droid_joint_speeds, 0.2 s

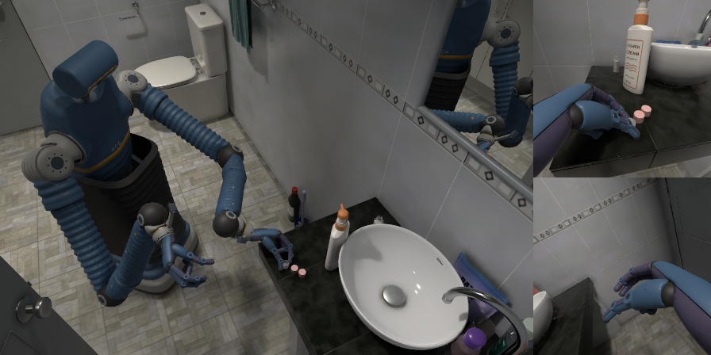R joints 41 21 -2 132 -18 -94 103, 745 -399 909, 94 8 -34, 9 -100 0, 42, tips 15 13 144, 23 70 142, 7 70 142, -9 32 71. L joints 77 -1 -63 81 -5 -92 127, 925 -221 767, 65 -37 -66, -57 -81 -10, 11, tips 17 -23 145, 15 -60 142, 7 -37 70, -10 -36 58. Torso joints 157. Camera 1136 -853 1867, -27 64 -72, 94 35 -3

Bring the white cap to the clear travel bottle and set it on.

[0.00, 0.00, 0.00, 0.00, 0.00, 0.00, 0.00, 0.64, 0.000, 0.000, 0.000, 0.000, 0.000, 0.000, 0.000, 0.000, 0.000, 0.000, 0.000, 0.000, 0.03, 0.01, 0.06, 0.10, 0.02, -0.10, -0.07, 1.00, 0.000, 0.000, 0.000, 0.000, 0.000, 0.000, 0.000, 0.000, 0.000, 0.000, 0.000, 0.000, 0.000]
